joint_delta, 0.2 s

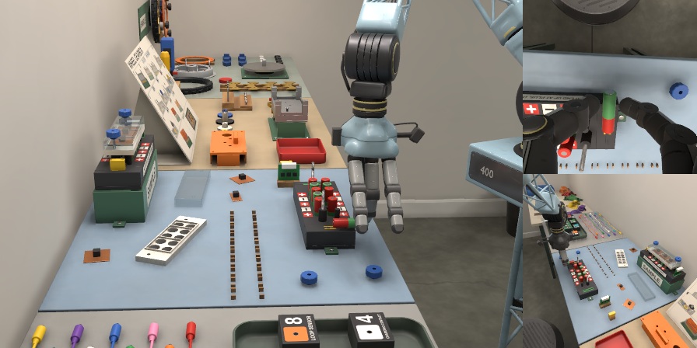R joints 84 42 83 143 -59 47 -26, 432 -86 78, 2 5 -100, 34 94 5, 22, tips 0 -24 176, 30 123 158, 0 22 178, -30 125 157. Torso joints 477. Camera 1043 862 558, -37 -86 -35, -92 39 0

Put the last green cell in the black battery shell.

R486506480504479490513501t500501499i500502499m500500500r500500500
